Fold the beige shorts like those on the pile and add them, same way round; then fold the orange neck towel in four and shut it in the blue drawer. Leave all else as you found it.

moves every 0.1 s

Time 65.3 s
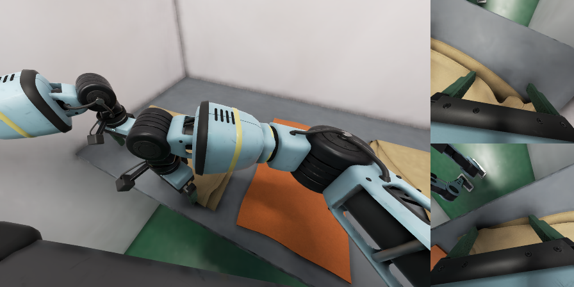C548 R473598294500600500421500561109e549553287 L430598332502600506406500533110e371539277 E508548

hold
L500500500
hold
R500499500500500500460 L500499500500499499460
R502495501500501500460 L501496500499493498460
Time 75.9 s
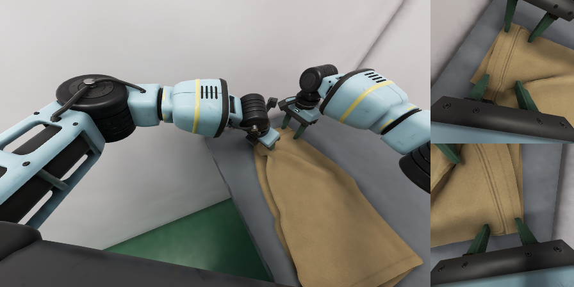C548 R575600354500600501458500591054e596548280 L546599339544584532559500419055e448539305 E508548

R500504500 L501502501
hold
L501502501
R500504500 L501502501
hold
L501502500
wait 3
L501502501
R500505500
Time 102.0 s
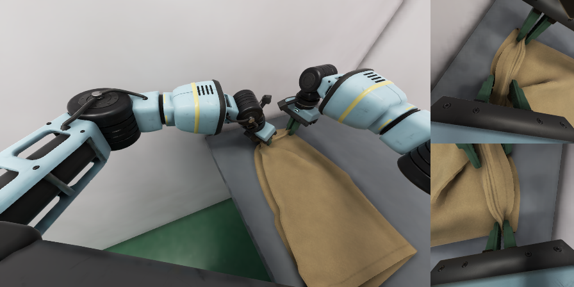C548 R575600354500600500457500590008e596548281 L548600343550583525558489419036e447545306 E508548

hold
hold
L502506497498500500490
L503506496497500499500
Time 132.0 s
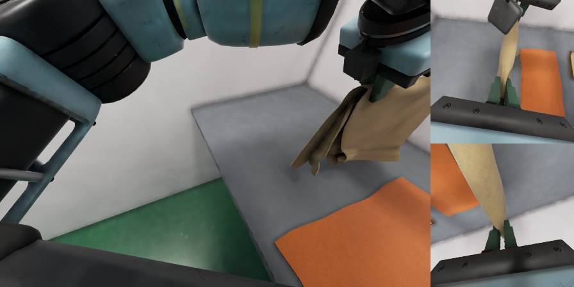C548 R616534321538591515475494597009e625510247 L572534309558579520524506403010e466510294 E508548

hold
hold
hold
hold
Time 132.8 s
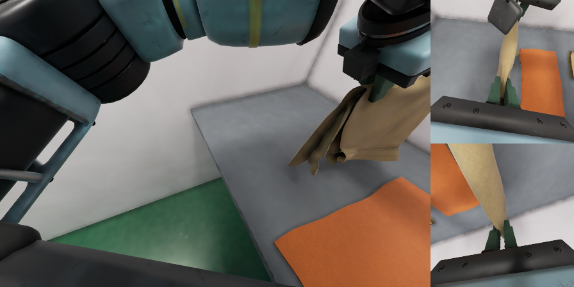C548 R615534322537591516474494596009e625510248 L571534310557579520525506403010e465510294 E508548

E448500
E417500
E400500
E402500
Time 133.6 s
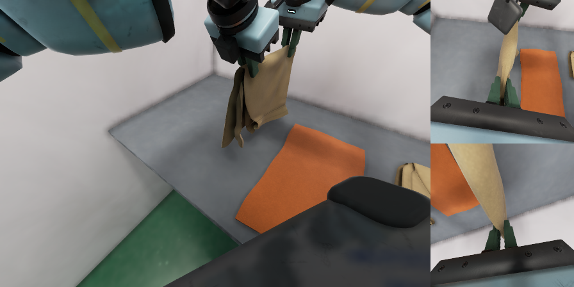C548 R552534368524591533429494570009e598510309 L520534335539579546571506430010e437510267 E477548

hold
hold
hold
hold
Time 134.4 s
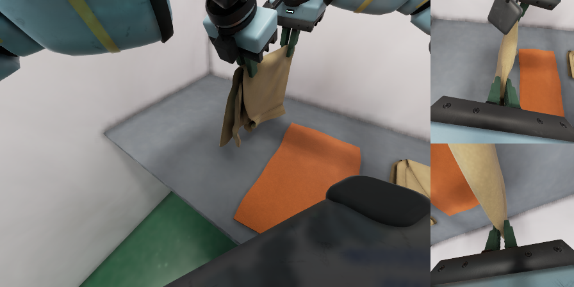C548 R552534368524591533429494570009e597510310 L520534335539579547571506430010e437510266 E477548

B506505471
L500500500 B507507464
B509508458
B510509452
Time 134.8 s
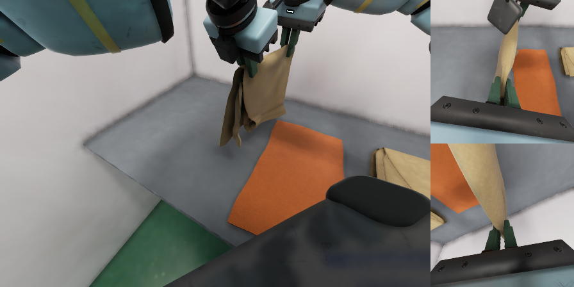C548 R552534368524591533429494570009e596510310 L520534335539579547571506430010e437510266 E477548

B511510445
B513511439
B514512434
B515513431
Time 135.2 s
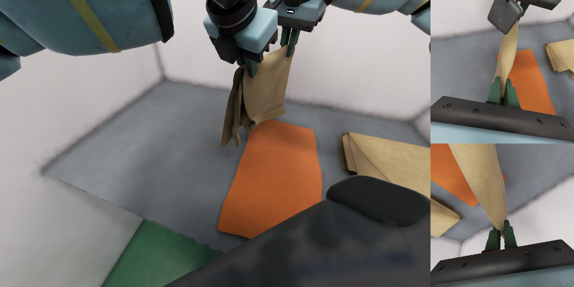C548 R552534368524591533429494570009e596510311 L520535335539579547571506430010e436510265 E477548

B516513427
B516514422
B517514419
B518515417
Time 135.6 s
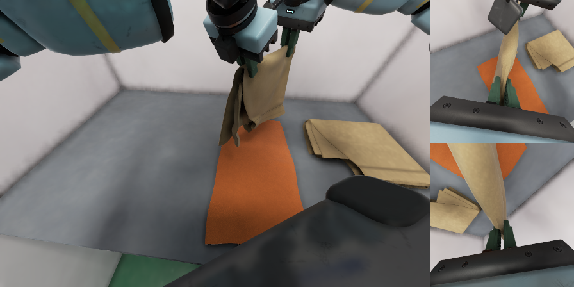C548 R552534368524591533429494570007e595510311 L520534335539579547571506430010e436510264 E477548

B518515417
B518515416
B518515416
B518515416
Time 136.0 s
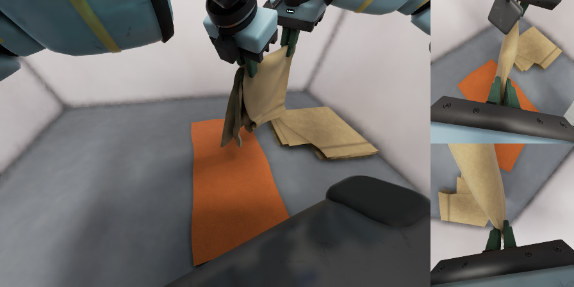C548 R552534368524591533429494570007e596510311 L520535335539580547571506430010e436510264 E477548

B518515417
B517514418
B517514421
B516513426
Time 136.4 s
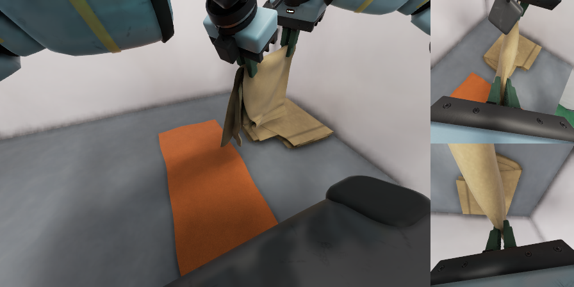C548 R552534368524591533429494570007e596510311 L520535335539580547571506430010e436510264 E477548

B515513429
B514512433
B513512438
B512511443
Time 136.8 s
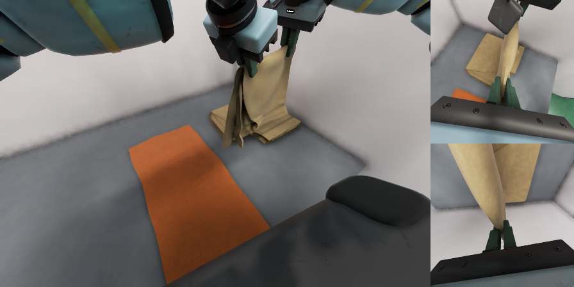C548 R552534368524591533429494570007e596510311 L520535335539579547571506430010e437510265 E477548

B511509449
B509508456
B508507462
B506506469
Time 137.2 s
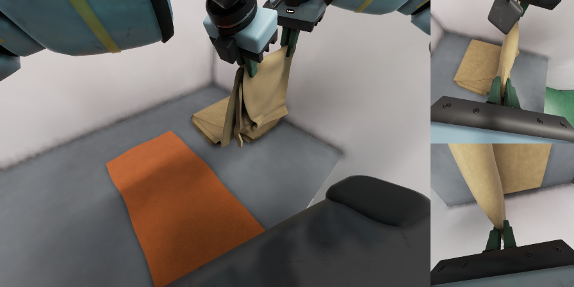C548 R552534368524591533429494570007e598510309 L520535335539579547571506430010e437510267 E477548

B505504477
B503503484
B502502491
hold
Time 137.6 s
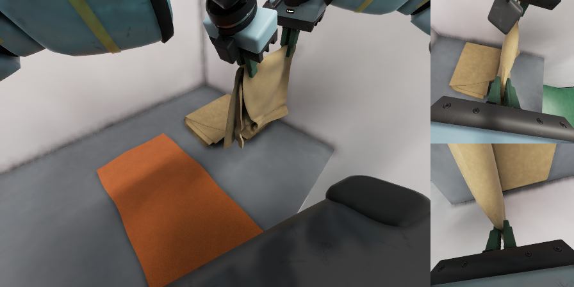C548 R552534368524591533429494570007e598510309 L520535335539579547571506430010e437510267 E477548

hold
hold
hold
hold
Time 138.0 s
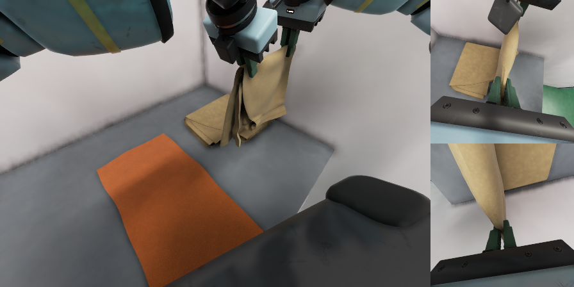C548 R552534368524591533429494570007e598510309 L520535335539579547571506430010e437510267 E477548

hold
hold
hold
hold
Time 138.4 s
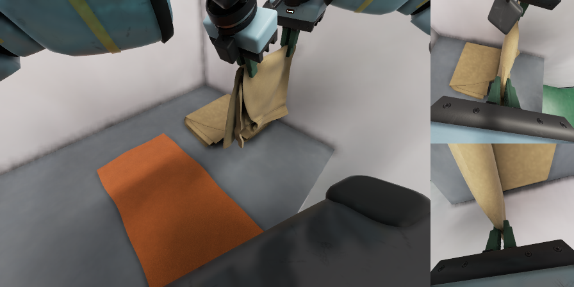C548 R552534368524591533429494570007e598510309 L520535335539579547571506430010e437510267 E477548

hold
hold
hold
hold
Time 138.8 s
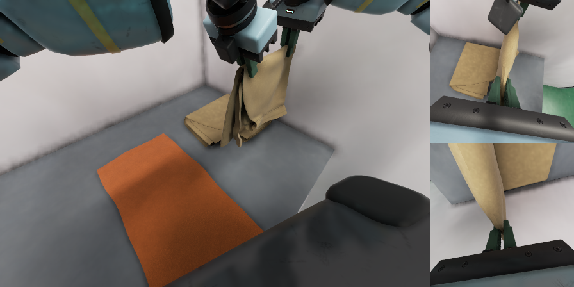C548 R552534368524591533429494570007e598510309 L520535335539579547571506430010e437510267 E477548

hold
hold
hold
hold
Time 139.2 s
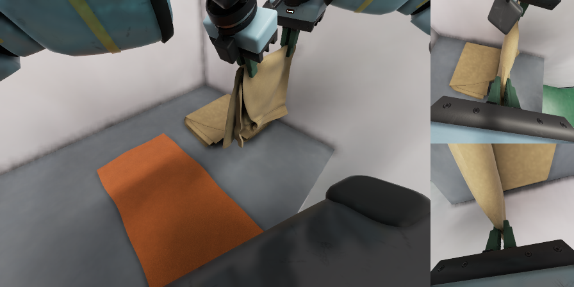C548 R552534368524591533429494570007e598510309 L520535335539579547571506430010e437510267 E477548

R501504499501501500500 L500503500501501500500
R502508499501502501500 L500507500502501500500
R501512501501501501500 L500511501
R500513502501500501500 L500512503501501501500
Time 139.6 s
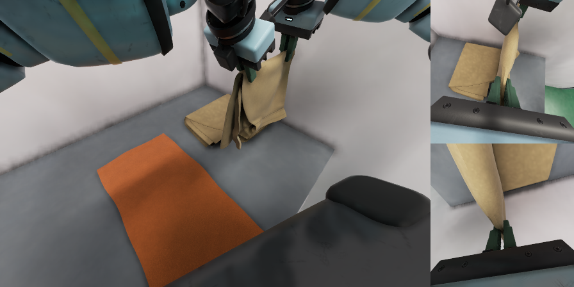C548 R552538368523591534429492570007e599512309 L520538336539579548570508429010e436512267 E477548

R497512505501500501500 L497513505
R494511508501501501500 L493512508501500501500
R489511512 L489511512
R487512515501500500500 L487511514
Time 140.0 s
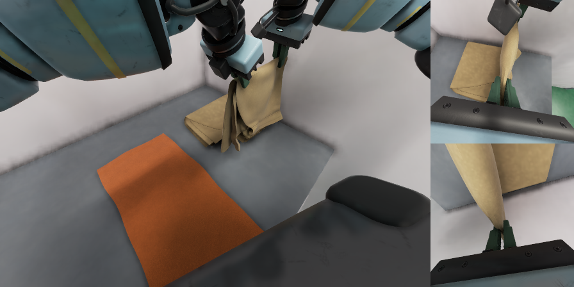C548 R549543372523591534430491571007e598514311 L517543340539579548570509429010e435515268 E477548

R486513515501500501500 L486513515501500501500
R486514516502500501500 L485514516
R486516515502500501500e487502506 L486516515501500501500
R486518515 L486518515502500501500
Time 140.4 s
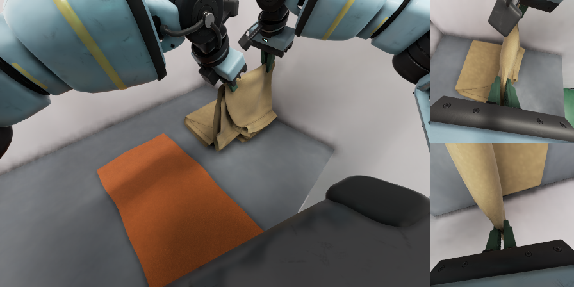C548 R543549379522591536430488571007e592516314 L511550347537578550570511430010e433519269 E477548

R486519515501500501500 L485519515502500501500
R486519515501500502500 L485519514501500501500
R486519514502500502500 L486518514501500502500
R487518513 L487518513
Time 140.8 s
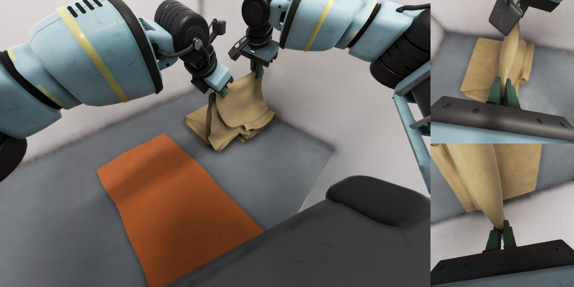C548 R537558385520591538430486570007e586519317 L505558353536578551570514430010e431524270 E477548

R489516511501500501500 L489516511501500501500
R491512509501500501500 L490513509501500501500
R495507505 L494506505
L498502501
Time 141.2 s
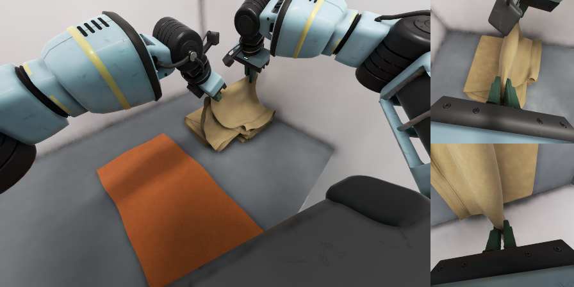C548 R534562388519590538430485570007e582522319 L502562356535578552570515430010e430528271 E477548

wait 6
R501499500
hold
hold
R500500500
hold
hold
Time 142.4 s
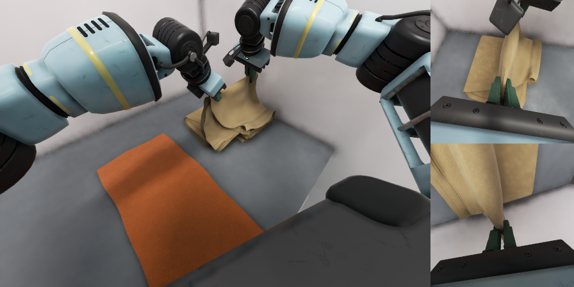C548 R534562388519590538430485570007e582522319 L502562356535578552570515430010e430528271 E477548

R497506503501500501500 L497505503501500501500
R493512507 L494510506
R489517510502501501500 L490516510501500501500
R487518512 L487518513502500501500
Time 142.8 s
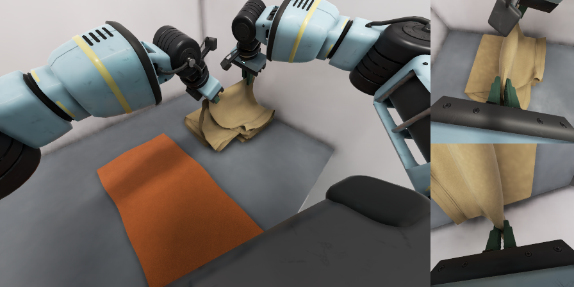C548 R531566391518590540431483570007e580524320 L499566359534578553570517430010e430530271 E477548

R486520514502500501500e484506504 L485521514502500501500
R485521515 L485521514502500502500
R486522514501500502500 L486521514
R485522514502500502500 L486522514501500501500
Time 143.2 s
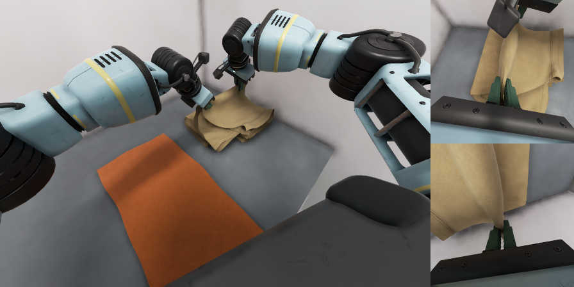C548 R525576397517590541431481570007e572528322 L493576365533577554569520430010e430536272 E477548

R485521515502500502500 L485522514502500501500
R486520514502500502500 L486520514502500502500
R487519513 L487519513
R489517512501500501500 L489517512501500501500
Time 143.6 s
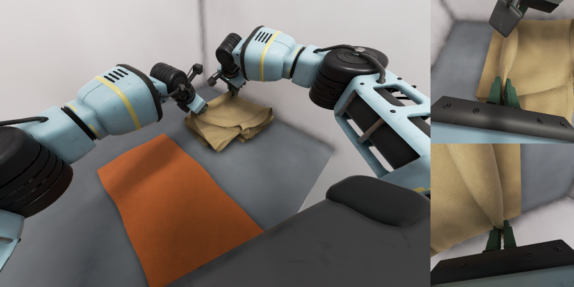C548 R519584403515589543432478569007e563534323 L487585371531577556569522431010e432542273 E477548

R489514510501500501500 L490514510502500501500
R491511508502500501500 L491511509
R493508507 L493508507501500501500
R496505505 L495506505
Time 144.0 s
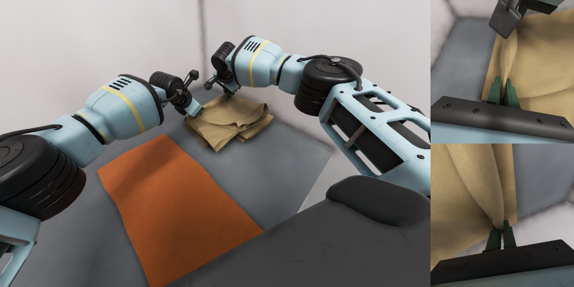C548 R515589407514589544432476569007e556537323 L484589375531576557568524431010e435545273 E477548

R497503503 L496504503
hold
hold
hold
hold
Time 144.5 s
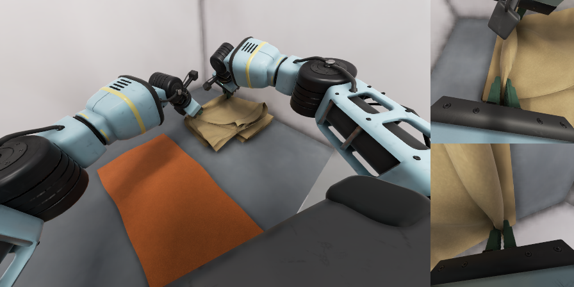C548 R515590407514588545432476569007e555538323 L483590375531576557568524431010e435546273 E477548

R493497507503499504540 L491499508502500504540
R488493513505499507540 L484495514505499507540
R488491513506500507540 L485492514506499508540
R490491510507500506533 L490490510507500507533
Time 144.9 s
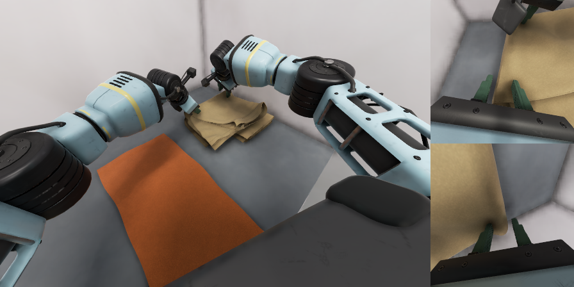C548 R511587411506586551434466567048e554538323 L478587380524574562566535433049e437544273 E477548

R493492507506500506500 L494491507506500506500
R495494504505500506500 L495494505505500506500
R496495504505500505500e510495500 L497495505505500505500
R496495504505499505500 L496495504505500505500
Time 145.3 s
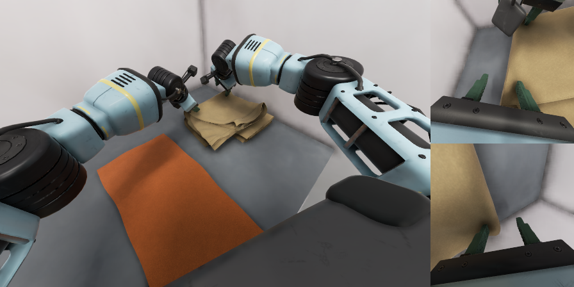C548 R508584414500582558437455563059e557537323 L476585382518571568563545437060e436543273 E477548

R495494505505500505500 L495494504505500505500
R495494505505500505500 L495493505505500505500
R495492504504500504500 L496492505504500503500
R497490503502500502500 L497491503502500502500
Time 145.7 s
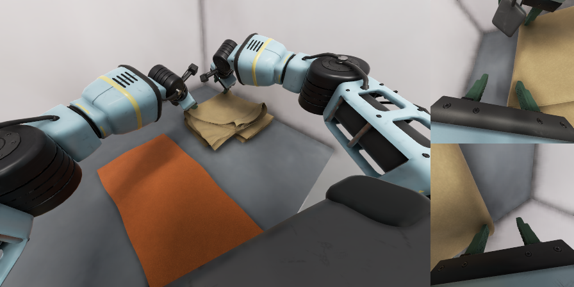C548 R507581416495578563440447560059e560537323 L474582384514567573560553440060e436541273 E477548

R498486502501500501500 L498487501501500501500
R500483500 L500483500
R503479498 L502478498
R504478497499500499500 L504477497499500499500
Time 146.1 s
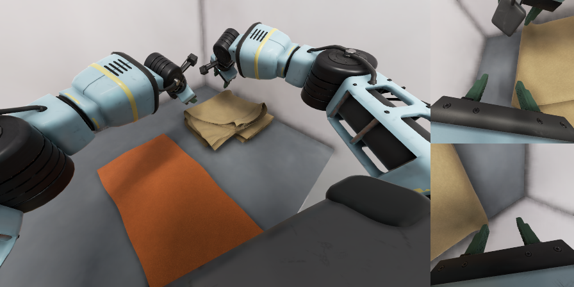C548 R507574415494578563440447560059e560534323 L475574383514567573559553440060e435537273 E477548

R503485498 L502485498
R501494499499500499500 L501495499499500499500
hold
hold
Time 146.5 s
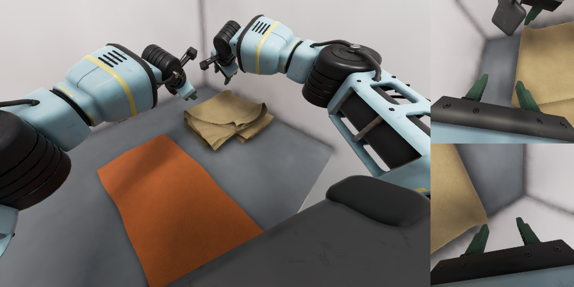C548 R507571415495578562440448561059e560532323 L475571383515568572560552439060e436535273 E477548

R504502496499500498500 L505501495499500498500
R509504492498501497500 L511502489498500497500
R513505489498501496500 L516502485497500495500
R514506487497501495500 L519503482496501494500
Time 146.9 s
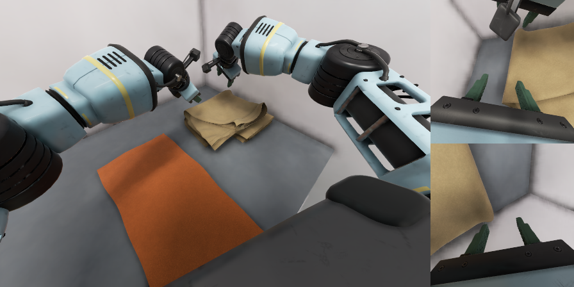C548 R511573411500580560438453562059e564531323 L480572378519569570563546437060e433535272 E477548

R517507485497501493500e515495499 L521504480495501493500
R517507484496501493500e515494499 L523504478494501492500
R519508483496501493500 L525504477494500492500
R520509483496501492500 L525504476494500492500
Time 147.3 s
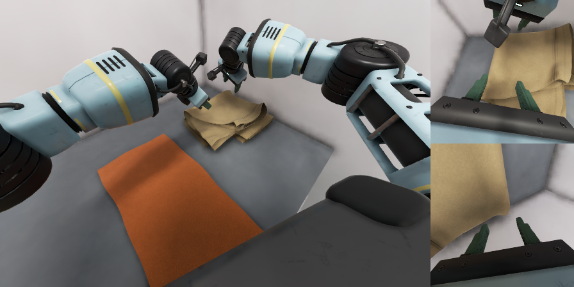C548 R519576404509583556434463566059e570530322 L490574369527572564567534434060e429535272 E477548

R519508483496501492500 L525504477494501492500
R518507483495501493500 L524504478494501492500
R517507484496501494500 L522504479495501493500e496501499
R516506486497501494500e509496498 L519503481496501494500e496500499
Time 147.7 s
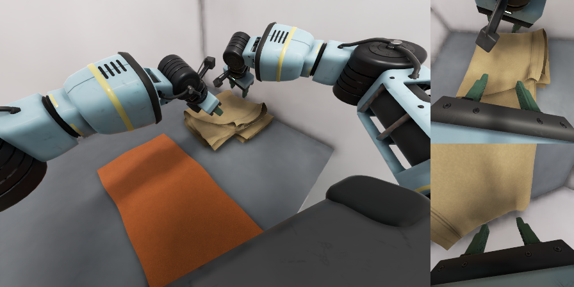C548 R527579397518584551432474568059e576530321 L500575359536573558569521431060e427535271 E477548

R513505488497501495500 L517503484496500495500e498501499
R510503491497501496500 L514501487497500495500e499502500
R506503495 L508501493e499502500
L503501498
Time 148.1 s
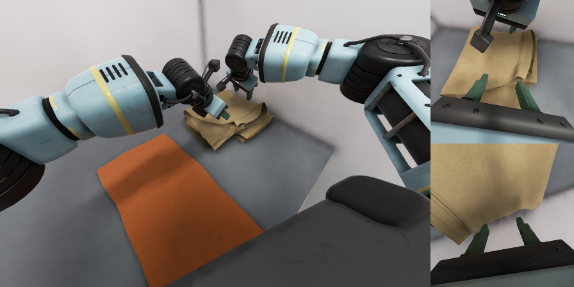C548 R530580394523585548431479570059e579528321 L505575355540573555570515430060e427535271 E477548

hold
L500500500
R500501499
R502505495
R505509490500500499500
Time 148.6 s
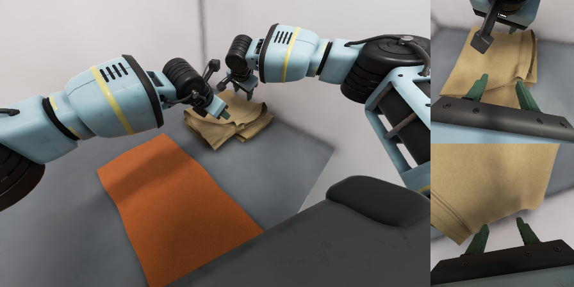C548 R531581393522585548431479569059e579528321 L505575355540573555570515430060e427535271 E477548

R507512486
R508513485
R509512486
R510510487
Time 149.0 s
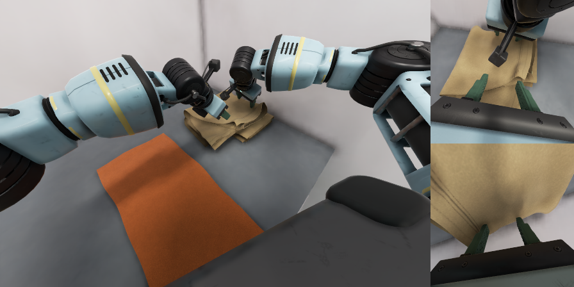C548 R534586387523584548431479570059e585530320 L505575355540573555570515430060e427535271 E477548

R509509489
R507507492
R503504496
hold
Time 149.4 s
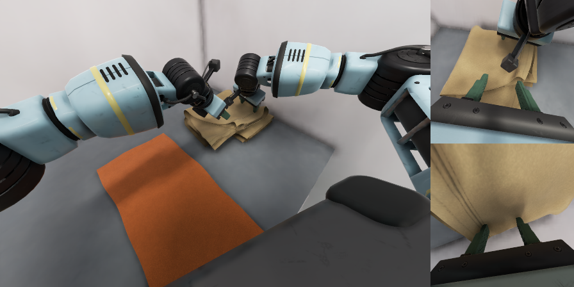C548 R537588384523584548431479569059e589531319 L505575355540573555570515430060e427535271 E477548

hold
hold
R501502499
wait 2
R501502499
R503502498
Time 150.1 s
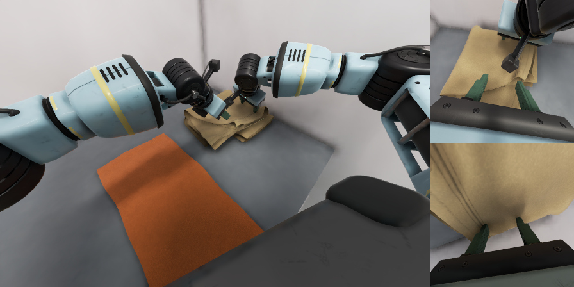C548 R537588383523584548431479569059e590531318 L505575355540573555570515430060e427535271 E477548

R505502497
R505502497
R505502496
R505502496
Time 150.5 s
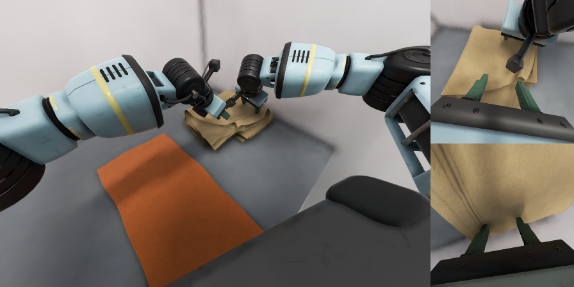C548 R539588382523584548431479569059e592531318 L505575355540573555570515430060e427535271 E477548

R505502497
R505501497
R505501497
R505502497
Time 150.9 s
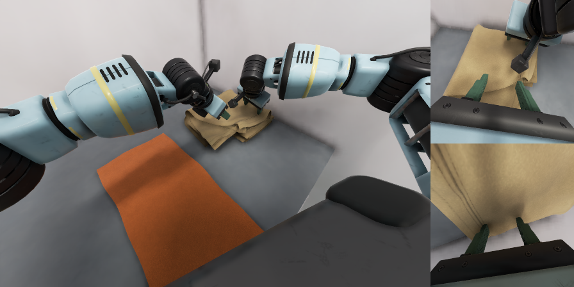C548 R540588381523584548431479569059e594532317 L505575355540573555570515430060e427535271 E477548

R504502497
R503501498
hold
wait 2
R501498500
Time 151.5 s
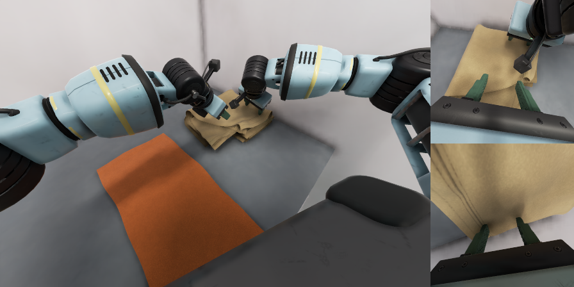C548 R541588380523585548431479570059e595532317 L505575355540573555570515430060e427535271 E477548

R500494500500500501500
R499488501499500502500
R498483502498499502500
R497480503497499501500
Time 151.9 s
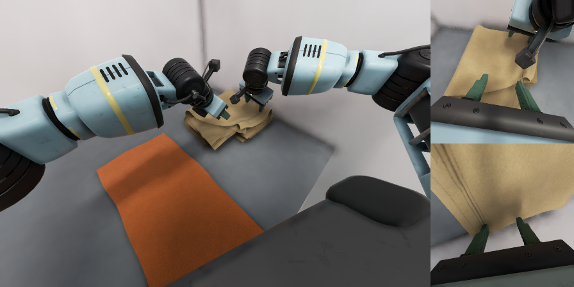C548 R541584380521586547431479569059e595530316 L505575355540573555570515430060e427535271 E477548

R496478505496499501500
R493476506495499501500e491487501
R492475507495499502500
R492478506496500501500
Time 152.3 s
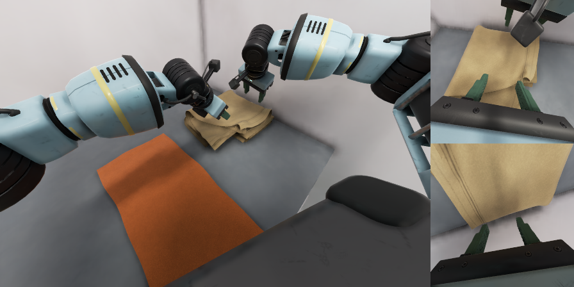C548 R538574383519589541430482570059e592526317 L505576355540573555570515430060e427536271 E477548

R495483504497500500500
R497490503
hold
hold
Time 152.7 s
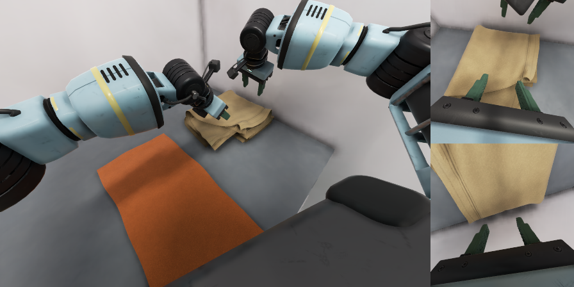C548 R537569384519590539430484570059e589524317 L505576355540573555570515430060e427536271 E477548

hold
R492500497497502502490 L490497498497502501490
R484500493494503505500 L480494495495503502500
R479499491493503506500 L473492494495504503500
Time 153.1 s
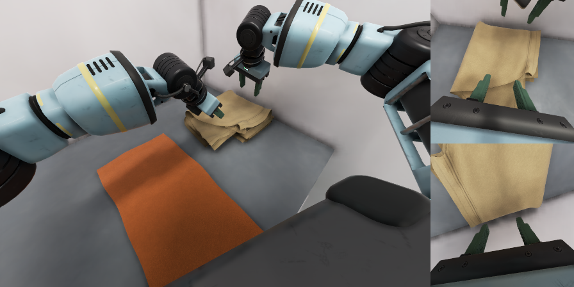C548 R532569382515593533433485573059e586524318 L499574353540577551568513427050e424535270 E477548

R478500491492504506500 L472493494495504503500
R477500491492504506500e483499504 L471494494494504503500
R475500490493503506500e484498503 L470494494494504504500
R473500489493503506500e483499503 L468495493495504504500
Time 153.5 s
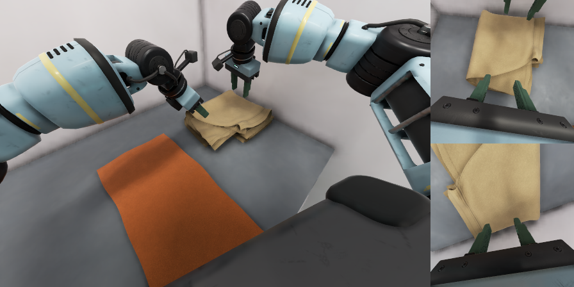C548 R522569378508597522438488578049e580524320 L487571351538582542562510422050e418533268 E477548

R472501489493504506500e481502504 L468496493495504503500
R472501489493504506500e481503504 L467496493494504503500
R472503489493503506500e482503503 L466498493494504503500
R472503489493503506500e481503503 L466499493494503503500
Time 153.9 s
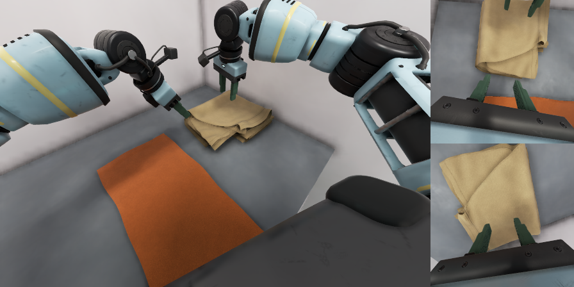C548 R510570373500599511443491582049e572525321 L472570348537587533557507418050e411532265 E477548

R471503489492503506500e480503502 L466500493495504503500
R471503489492504506500 L467501493495504503500
R472505489493504506500 L466503493494504504500
R473505489493503506500 L468504493494504504500
